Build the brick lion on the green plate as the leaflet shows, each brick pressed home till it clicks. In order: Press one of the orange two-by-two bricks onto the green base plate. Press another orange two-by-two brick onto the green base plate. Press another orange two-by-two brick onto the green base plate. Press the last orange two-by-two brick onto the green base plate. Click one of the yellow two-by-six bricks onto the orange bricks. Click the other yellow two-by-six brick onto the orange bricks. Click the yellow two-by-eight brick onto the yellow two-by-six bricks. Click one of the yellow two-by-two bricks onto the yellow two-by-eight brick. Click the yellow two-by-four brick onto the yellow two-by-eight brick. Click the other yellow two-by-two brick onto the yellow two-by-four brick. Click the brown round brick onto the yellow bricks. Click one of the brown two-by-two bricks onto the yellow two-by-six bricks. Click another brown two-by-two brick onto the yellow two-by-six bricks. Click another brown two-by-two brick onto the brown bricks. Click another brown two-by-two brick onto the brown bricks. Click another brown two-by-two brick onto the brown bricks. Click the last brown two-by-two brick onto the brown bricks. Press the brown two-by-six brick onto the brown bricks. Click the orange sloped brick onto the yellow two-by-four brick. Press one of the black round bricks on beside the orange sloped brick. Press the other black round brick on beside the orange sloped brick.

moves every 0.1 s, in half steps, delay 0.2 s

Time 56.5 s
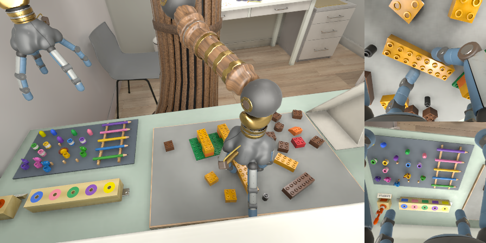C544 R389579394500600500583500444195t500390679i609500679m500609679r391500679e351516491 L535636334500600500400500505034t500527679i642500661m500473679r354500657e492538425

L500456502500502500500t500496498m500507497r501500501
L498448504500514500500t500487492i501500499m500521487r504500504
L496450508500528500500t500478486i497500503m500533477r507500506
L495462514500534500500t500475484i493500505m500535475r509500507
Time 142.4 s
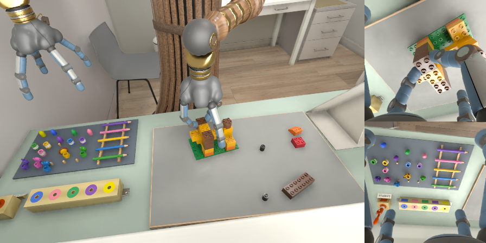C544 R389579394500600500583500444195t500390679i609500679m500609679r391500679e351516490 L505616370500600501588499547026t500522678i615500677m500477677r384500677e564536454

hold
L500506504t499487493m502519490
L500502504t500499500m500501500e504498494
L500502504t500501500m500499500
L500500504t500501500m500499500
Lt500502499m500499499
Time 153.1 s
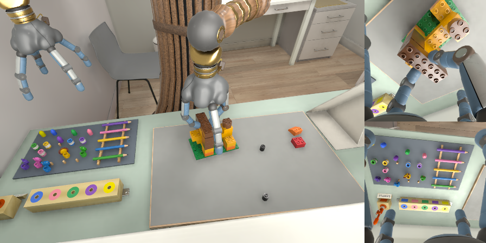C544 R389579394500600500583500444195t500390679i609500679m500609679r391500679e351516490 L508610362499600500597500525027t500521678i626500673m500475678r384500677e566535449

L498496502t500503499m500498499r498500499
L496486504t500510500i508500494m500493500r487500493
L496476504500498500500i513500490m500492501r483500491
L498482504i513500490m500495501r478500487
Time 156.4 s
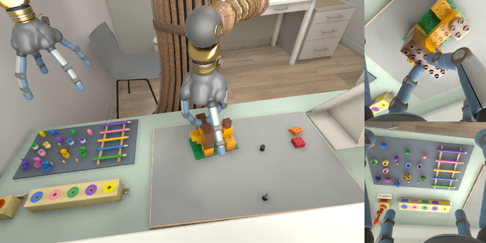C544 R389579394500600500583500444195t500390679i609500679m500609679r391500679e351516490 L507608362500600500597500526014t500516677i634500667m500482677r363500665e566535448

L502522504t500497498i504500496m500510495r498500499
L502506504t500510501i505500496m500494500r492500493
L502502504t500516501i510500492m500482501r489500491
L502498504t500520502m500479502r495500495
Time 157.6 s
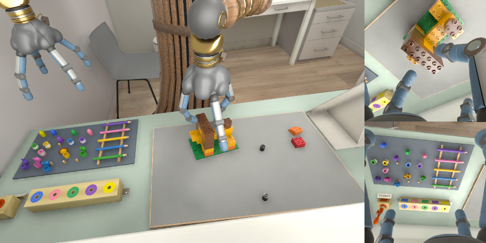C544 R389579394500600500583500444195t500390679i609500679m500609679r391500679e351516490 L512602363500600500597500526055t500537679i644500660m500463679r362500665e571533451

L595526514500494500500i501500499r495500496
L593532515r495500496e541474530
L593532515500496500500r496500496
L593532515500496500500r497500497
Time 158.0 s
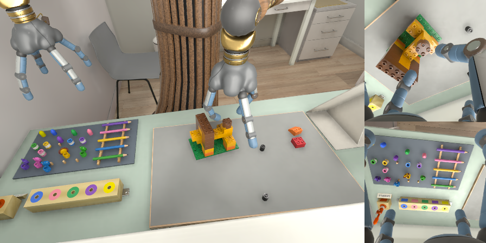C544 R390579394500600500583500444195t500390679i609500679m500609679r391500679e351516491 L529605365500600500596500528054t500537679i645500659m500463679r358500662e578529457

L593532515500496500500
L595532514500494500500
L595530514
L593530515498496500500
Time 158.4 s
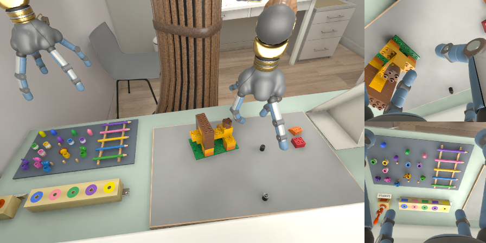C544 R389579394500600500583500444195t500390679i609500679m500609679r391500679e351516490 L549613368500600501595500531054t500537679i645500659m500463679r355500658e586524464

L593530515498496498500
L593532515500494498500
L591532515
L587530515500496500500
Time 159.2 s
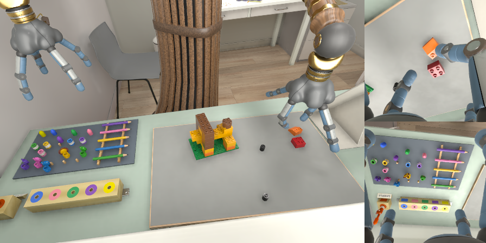C544 R390579394500600500583500444195t500390679i609500679m500609679r391500679e351516491 L588627373499600501593501537054t500537679i645500659m500463679r354500658e593517469

hold
hold
L500514504t500498500i501500499m500503500
L500530504t500496500m500505500
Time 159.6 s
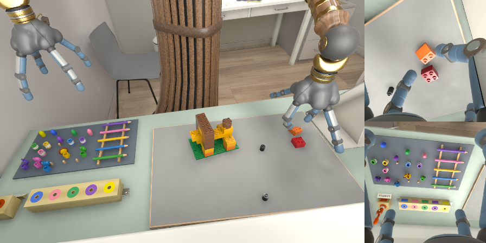C544 R389579394500600500583500444195t500390679i609500679m500609679r391500679e351516491 L591628373499600501593500537054t500537679i645500659m500463679r354500658e593517469

L498534502t500496500m500505500
L498526502t500496500i502500498m500505500
L500514502t500496500m500505500
Lt500496500m500505500
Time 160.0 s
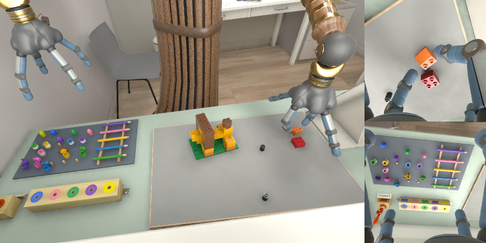C544 R390579394500600500583500444195t500390679i609500679m500609679r391500679e351516490 L591635373499600501593500537046t500533679i644500660m500467679r354500658e591519467

L500500502t500496500m500506500
Lt500496500m500506500
Lt500496500m500506499
L498494502t500496500m500506499
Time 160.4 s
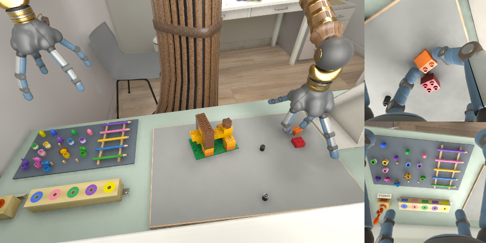C544 R389579394500600500583500444195t500390679i609500679m500609679r391500679e351516491 L591636373500600501593500537037t500529679i643500660m500472679r354500658e591519466

L494476502t500496500m500506500
L486458501500496500500t500496498i502500498m500507497r501500501
L464446497500486500500t500486492i499500501m500521487r506500505
L440442494500478500500t500477485i495500504m500534476r508500506
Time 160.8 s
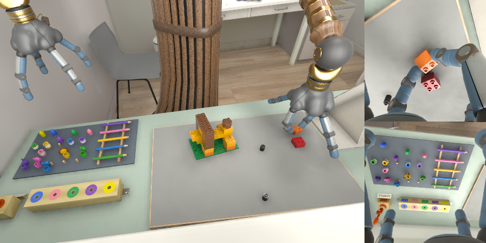C544 R390579394500600500583500444195t500390679i609500679m500609679r391500679e351516491 L591634373500600501593500537029t500525679i643500660m500477680r354500658e591519467

L426450493500470500500t500475484i492500506m500535475r508500506
L424460491500464500500t500475484i491500507r508500506
L424468489500464500500t500475485i492500506m500535476r508500506
L424470491500464500500i492500505r508500505
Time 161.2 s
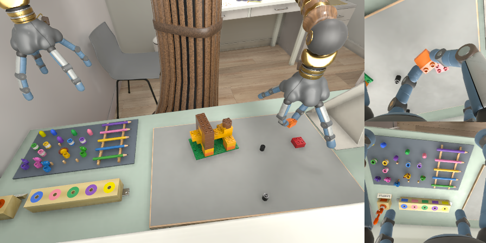C544 R389579394500600500583500444195t500390679i609500679m500609679r391500679e351516490 L577622371500600500584500554025t500524678i637500665m500479678r362500664e586523471

L424470493500464500500i494500504r508500505
L424470493500464500500i495500503r508500505
L424470491500464500500i494500504r508500505
L424470491502464502500i495500503r509500505
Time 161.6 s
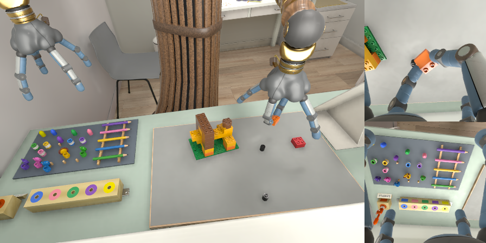C544 R389579394500600500583500444195t500390679i609500679m500609679r391500679e351516490 L561615369500600500566500575025t500523678i629500671m500479678r372500670e575530471

L424470491502466502500r508500504
L426472491500466500500
L426470493500464498500i499500500r504500502
L424470493500464500500
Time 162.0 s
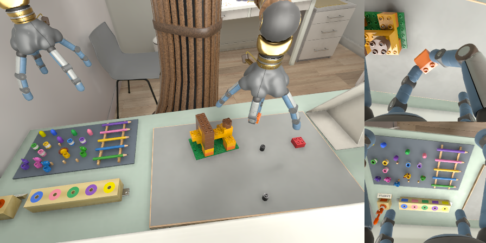C544 R389579394500600500583500444195t500390679i609500679m500609679r391500679e351516490 L546610367499600500546500589025t500523678i623500674m500479678r380500675e566535469

L424470491500464500500i499500500
L424470491500464500500i497500501
L426470493500464500500i496500502
L426470493500466500500
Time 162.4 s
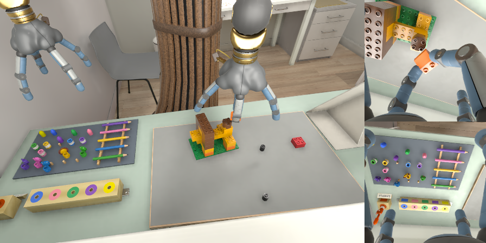C544 R389579394500600500583500444195t500390679i609500679m500609679r391500679e351516490 L530604364500600500520500598025t500523678i622500674m500479678r384500677e553540466

L424472493500466500500i496500502
L424476491500466500500
L424492491500470500500
L430512493502478502500
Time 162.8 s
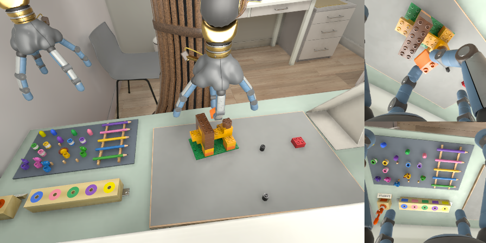C544 R389579394500600500583500444195t500390679i609500679m500609679r391500679e351516490 L513597362500600500492500600025t500523678i618500676m500479678r384500677e542544462

L454540498500488502500
L480560501500494500500e502500496
L496562504
L504550504
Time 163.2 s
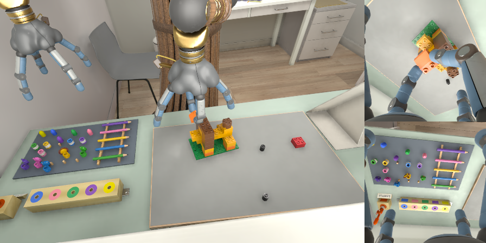C544 R389579394500600500583500444195t500390679i609500679m500609679r391500679e351516490 L499600360500600500475500597025t500523678i616500677m500479678r384500677e533545458

L506526502
L502506502
hold
hold
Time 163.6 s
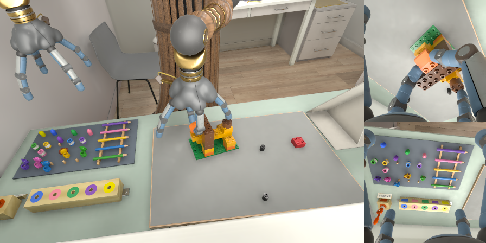C544 R390579394500600500583500444195t500390679i609500679m500609679r391500679e351516491 L499611360500600501474499597025t500523678i616500677m500479678r384500677e535545458

Li506500496r494500496
Lr492500495
Li508500495r491500494
Li510500494r489500493
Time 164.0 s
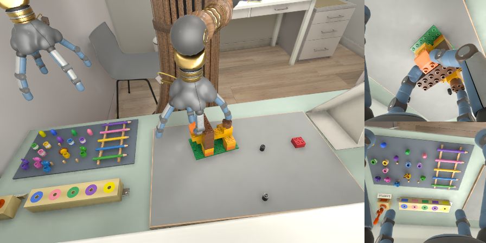C544 R389579394500600500583500444195t500390679i609500679m500609679r391500679e351516491 L499611360500600500474500597025t500523678i618500676m500479678r382500676e535545458

Li510500494r489500493
Li510500493r489500492
Li509500494r489500492
Li508500494
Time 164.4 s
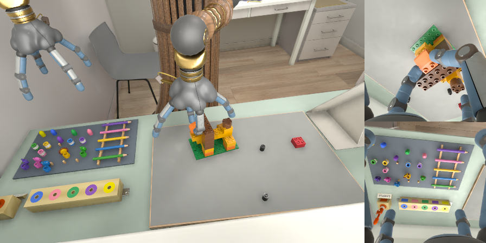C544 R389579394500600500583500444195t500390679i609500679m500609679r391500679e351516491 L499611360500600500474500597025t500523678i629500669m500479678r370500668e535545458

hold
hold
L502506498
L502512494498500502500
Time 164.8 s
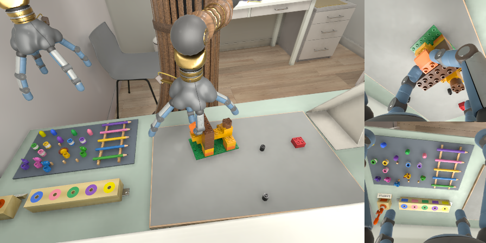C544 R389579394500600500583500444195t500390679i609500679m500609679r391500679e351516491 L499611360500600500474500597025t500523678i637500663m500479678r361500661e535545458

L502512496
L502510500
L500508502
L500506502
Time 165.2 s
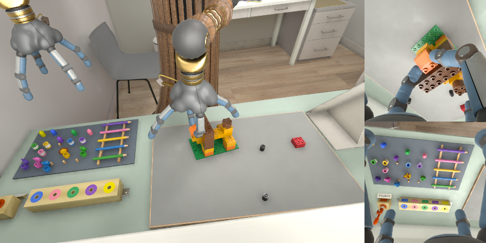C544 R389579394500600500583500444195t500390679i609500679m500609679r391500679e351516491 L499613359499600500474500597025t500523678i638500662m500479678r361500661e534545458

L502504506
L502500510
L502500506
L502500500
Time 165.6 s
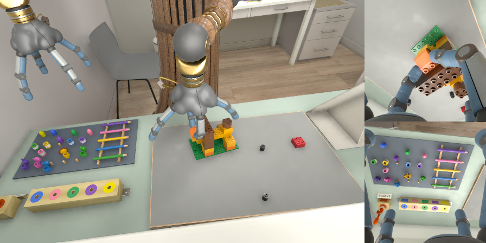C544 R389579394500600500583500444195t500390679i609500679m500609679r391500679e351516491 L499615360499600500474500597025t500523678i638500662m500479678r361500661e535545459

L500502498
L500506502
L500512502
L500518502
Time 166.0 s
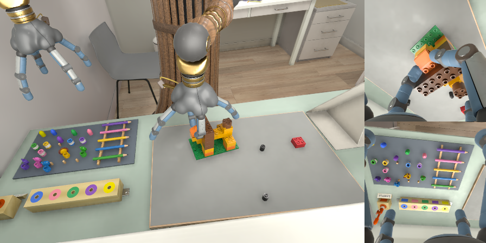C544 R389579394500600500583500444195t500390679i609500679m500609679r391500679e351516491 L499615360499600500474500597024t500523678i638500662m500479678r361500661e535545458

hold
hold
L500506502t500481489i501500499m500528483
L500502502t500493497m500510495
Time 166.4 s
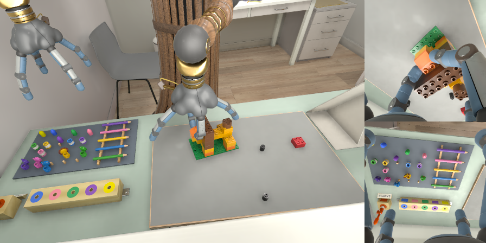C544 R389579394500600500583500444195t500390679i609500679m500609679r391500679e351516490 L499616360499600499474500597024t500523677i638500662m500479678r361500661e535545458

L500502502t500501500i500500501m500499500
L500500502t500501500i499500501
L498500502t500502500i499500501m500499500
L496496502m500498500
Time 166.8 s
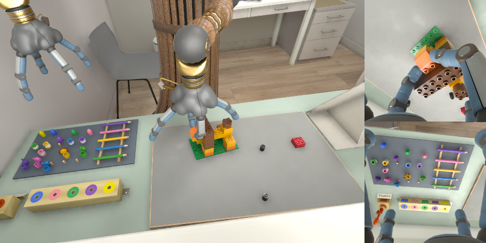C544 R389579394500600500583500444195t500390679i609500679m500609679r391500679e351516490 L499616360499600500474500597027t500524678i639500662m500478678r361500661e535545458

L496482500t500505500i502500499m500493500r499500500
L498468500t500512500i505500497m500485500r498500499
L512458500t500510500m500488500r499500500
L528456499t500506501i504500497r498500500
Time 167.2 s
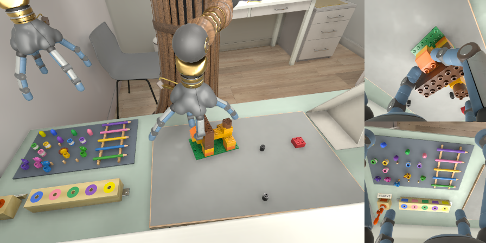C544 R389579394500600500583500444195t500390679i609500679m500609679r391500679e351516491 L498613359499600500474500597035t500529678i639500662m500473678r360500661e534545458

L550464500i503500498
L564478500r497500498
L558488500r498500498
L542494498
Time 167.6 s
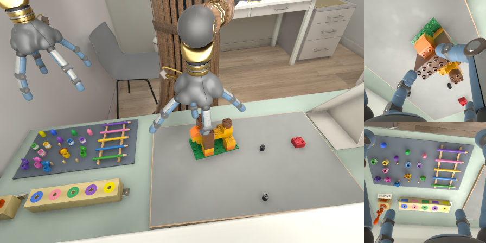C544 R389579394500600500583500444195t500390679i609500679m500609679r391500679e351516491 L504606359499600499474500597054t500537679i644500659m500463678r357500660e535545459

L520498501r498500498
hold
hold
L500498502
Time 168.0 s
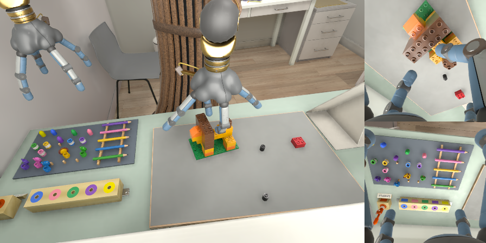C544 R389579394500600500583500444195t500390679i609500679m500609679r391500679e351516490 L514605358499600500475500597054t500537679i646500658m500463678r355500658e537545460

Lm500500501
Lt500510503m500490503
Lt500530506m500466507
Lt500555504m500445503
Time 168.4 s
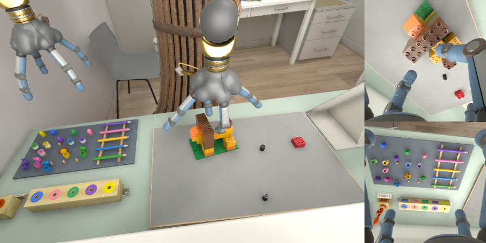C544 R389579394500600500583500444195t500390679i609500679m500609679r391500679e351516491 L514604358499600500474500597055t500537679i646500658m500463679r354500657e537545460

Lt500560498m500441498
Lt500541494m500456493
Lt500522494
Lt500509497
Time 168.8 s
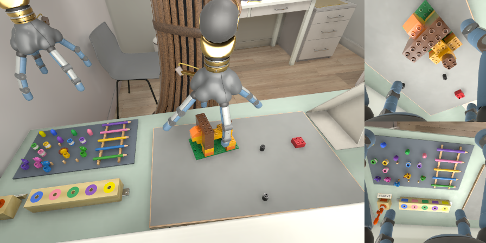C544 R389579394500600500583500444195t500390679i609500679m500609679r391500679e351516490 L514605358499600500474500597171t500597683i646500658m500406683r354500657e537545460

hold
hold
hold
L516502501t500493500m500504500
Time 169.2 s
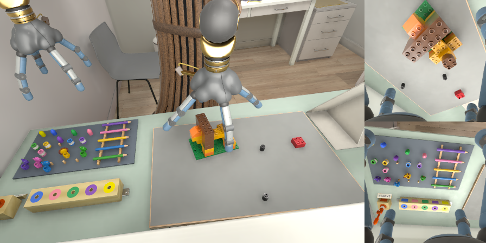C544 R389579394500600500583500444195t500390679i609500679m500609679r391500679e351516491 L514605358499600500474500597195t500611679i646500658m500391679r354500657e537545460

L532504501t500487500m500509500e506498498
L540506501t500488500m500513500e508498498
L542506498t500490500m500512500e504500498
L544506498t500494500m500512500e502500498
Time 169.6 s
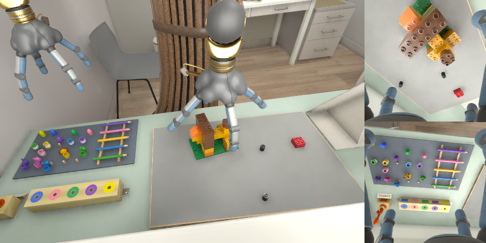C544 R389579394500600500583500444195t500390679i609500679m500609679r391500679e351516491 L518605358499600500474500597185t500602679i646500658m500397679r354500657e538544460

L542506498t500495500m500512500e500500498
L542506500t500495500m500512500e500500498
L544504500500498498500t500494500m500512500e500500498
L544504500t500492500m500512500
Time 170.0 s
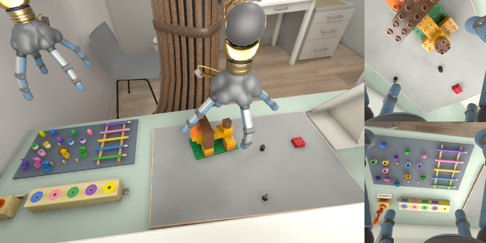C544 R389579394500600500583500444195t500390679i609500679m500609679r391500679e351516491 L529607357499600500474500597158t500592679i646500658m500414679r354500657e540544461

L542506498t500492500m500512500
L542506498t500491500m500512500
L542506498500498500500t500492500m500512500
L542506500t500492500m500512500
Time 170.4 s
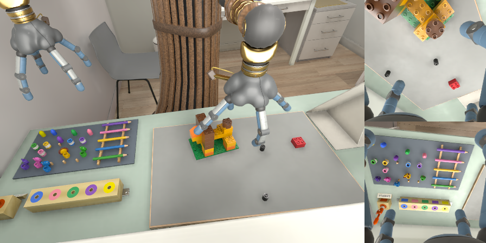C544 R389579394500600500583500444195t500390679i609500679m500609679r391500679e351516491 L537609357499600500474500597138t500584679i646500658m500427679r354500657e540544461

L542506500t500492500m500512500
L542510500t500491500m500512500
L538516501t500490500m500512500
L534522499498498498500t500488500m500512500
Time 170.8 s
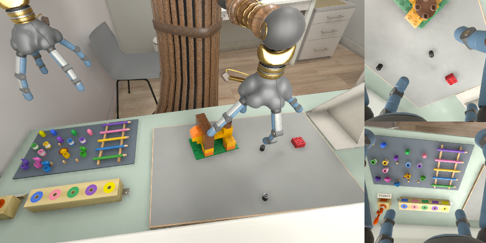C544 R389579394500600500583500444195t500390679i609500679m500609679r391500679e351516490 L547610356499600500473499596114t500574679i646500658m500440679r354500657e539544460

L530528501t500488500m500512496e498500494
L524532501t500488500m500512491e498500494
L518536501t500487500m500511488e494500492
L512540502t500487499m500512488e492502490
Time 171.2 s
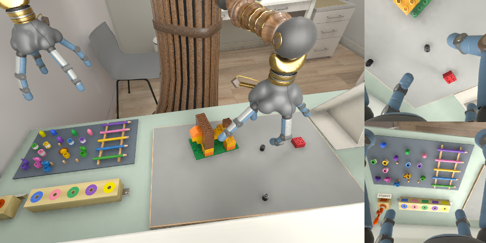C544 R389579394500600500583500444195t500390679i609500679m500609679r391500679e351516491 L554616356499600500472500596085t500559679i646500658m500455677r354500657e538545459

L506540502t500487493m500511492e492502492
L502538502t500487488m500511496e492502492
L500532502t500489486m500509498
L500518502t500489490
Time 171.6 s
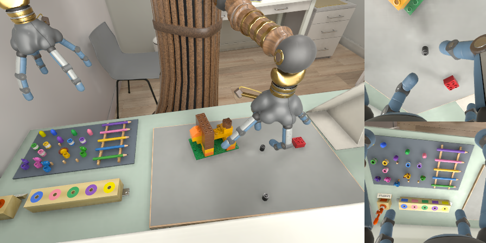C544 R389579394500600500583500444195t500390679i609500679m500609679r391500679e351516491 L556625355499600500472500596054t500543675i646500658m500469664r354500657e536545457

L500504504t500491495m500505500
Lt500493498m500505500
Lt500495499
Lt500496500
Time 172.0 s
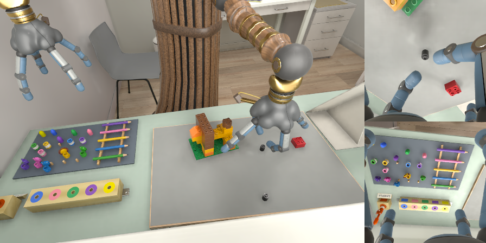C544 R389579394500600500583500444195t500390679i609500679m500609679r391500679e351516490 L556629355500600500472500596033t500529663i646500658m500477663r354500657e536545457

L498500502t500496500
L498502502t500495500
L500506502t500498500
L500508502t500497498i499500501m500505497r502500502
